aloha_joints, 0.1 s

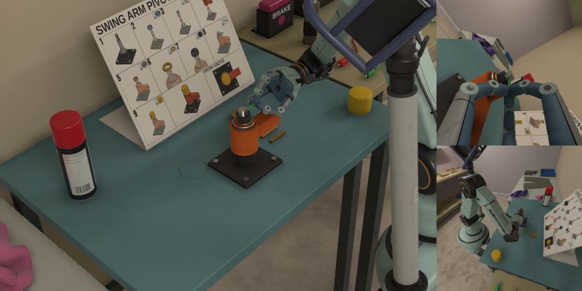R joints 15 19 119 78 100 -88, 382 142 163, -1 100 0, 87 1 50, 0, tips 0 -8 132, 7 4 133, -6 4 133. Torso joints 247. Base. Camera -506 1112 1104, 56 -53 -63, -72 -70 -5
[0.264, 0.331, 2.072, 1.365, 1.751, -1.531, 0.00, 0.000, -0.008, 0.132, 0.007, 0.004, 0.133, -0.006, 0.004, 0.133, 0.247, 0.000, 0.000, 0.000]

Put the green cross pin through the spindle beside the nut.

[0.252, 0.327, 2.079, 1.374, 1.742, -1.532, 0.00, 0.000, -0.004, 0.129, 0.002, 0.001, 0.129, -0.001, 0.002, 0.130, 0.247, 0.000, 0.000, 0.000]
